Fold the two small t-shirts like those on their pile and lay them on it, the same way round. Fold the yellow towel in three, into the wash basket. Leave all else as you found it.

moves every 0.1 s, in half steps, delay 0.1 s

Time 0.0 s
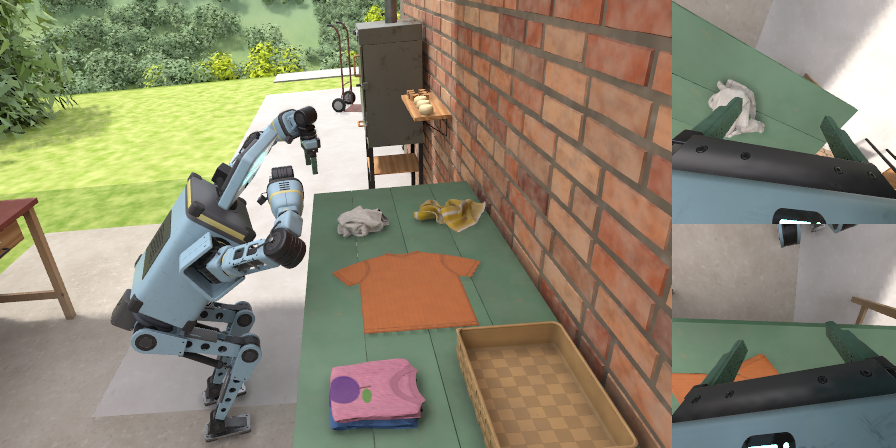C527 R439704631500600500472500596110e444676559 L457680725500600500474500596110e398660761

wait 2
R500502500 L500502500
Re500496498 Le498496502
hold
Re497492496 Le499492504
Re497490496 Le499490506
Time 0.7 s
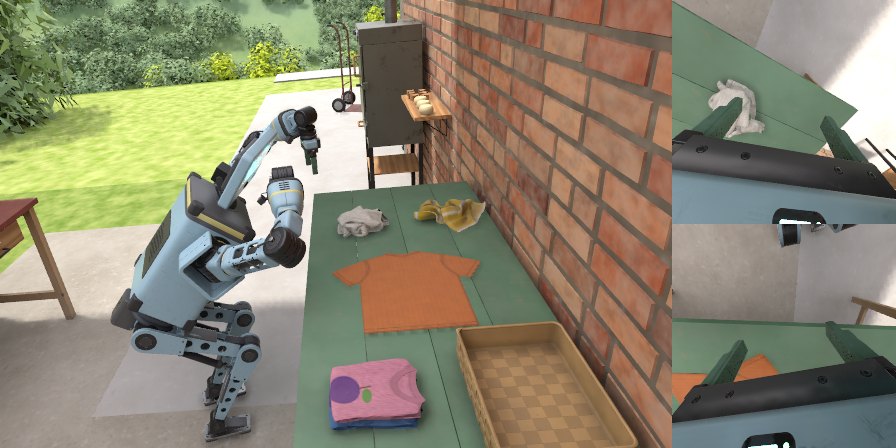C527 R439704631500600500472500596110e444676559 L457680725500600500474500596110e398659761

Re497486494 Le497486507
Re497488494 Le497486507
Re497486494 L502502500e497484507
Re497484494 L502502500e495484507
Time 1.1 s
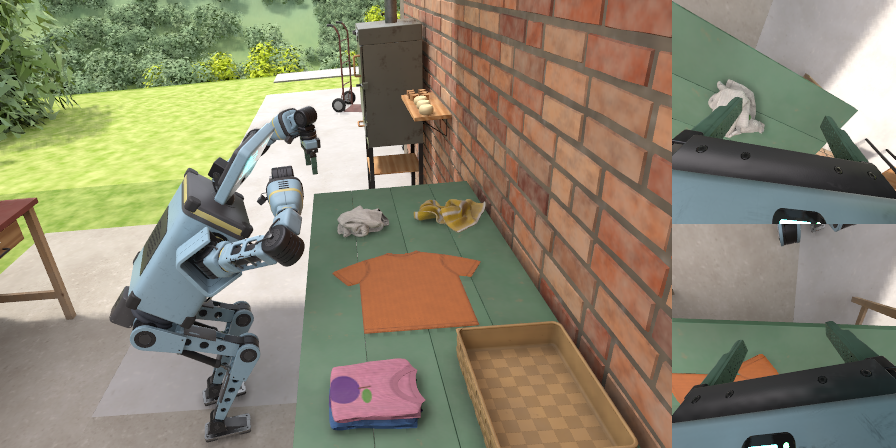C527 R439704631500600500472500596110e443673558 L457680725500600500474500596110e397657762

R500502500e495482495 Le495482507
Re495482495 Le495480507
Re495480495 Le495478509
Re495478495 Le495478509
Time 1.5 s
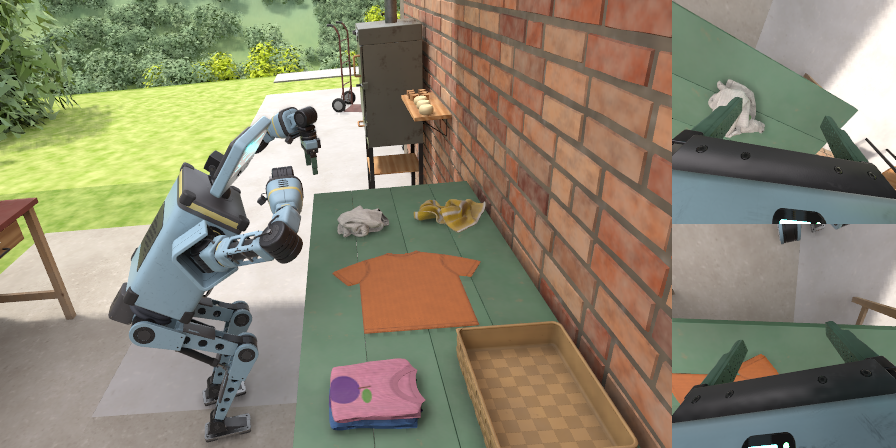C527 R439704630500600500472500596110e442669556 L457680725500600500474500597110e396653764

Re495476495 Le495478507
Re495478495 Le495478507
Re497478494 Le497478507
Re497476496 Le497476507
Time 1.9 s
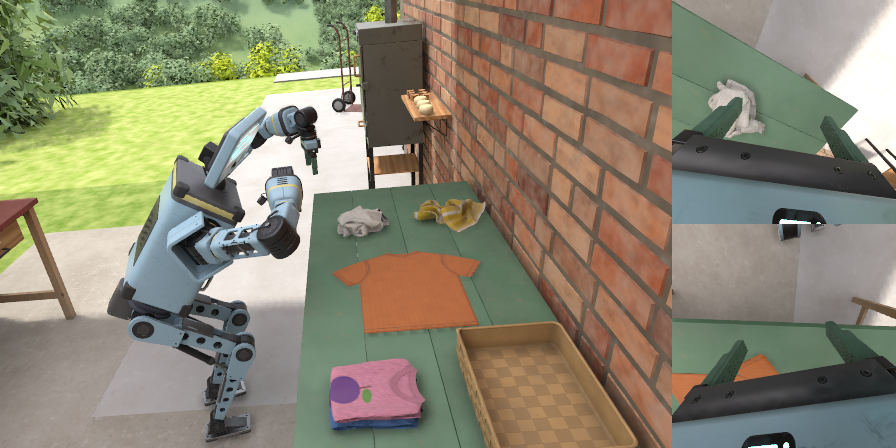C527 R439704630500600500472500596110e441664555 L457680724500600500474500597110e395648765

Re495476497 Le495474507
Re497476496 L500502502e497476505
Re497478496 Le499478504
R502500500e498478498 L502500500e499478504
